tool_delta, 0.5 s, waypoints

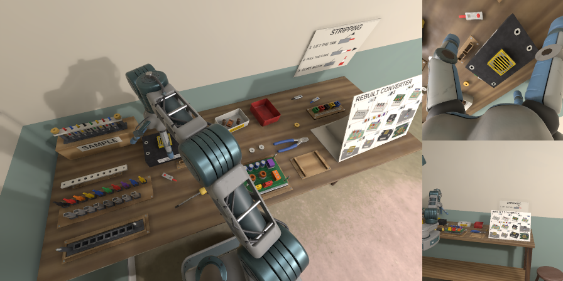R -180 562 377, 0 100 -1, -31 1 95, 160, tips 0 -94 158, 124 0 138, 0 93 158, -124 0 138. Base. Head 70 58. Camera 696, 0 85 53, 100 0 0

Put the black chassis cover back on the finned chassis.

R519515500499500500500i500500499m500500500r500500500 B500500500 E500500
